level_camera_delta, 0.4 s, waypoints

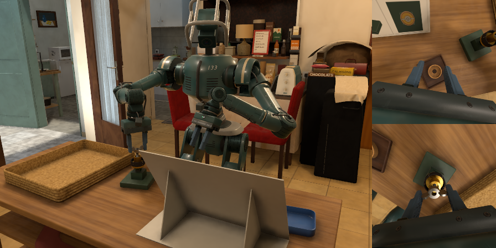R -203 445 1172, -2 100 0, -88 -1 -48, 51. L 36 417 1122, -38 87 -32, -64 -1 77, 44. Base. Camera 598, -1 28 96, 100 2 0

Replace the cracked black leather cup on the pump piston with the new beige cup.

R500489500500500500490 L500500500 B500500500
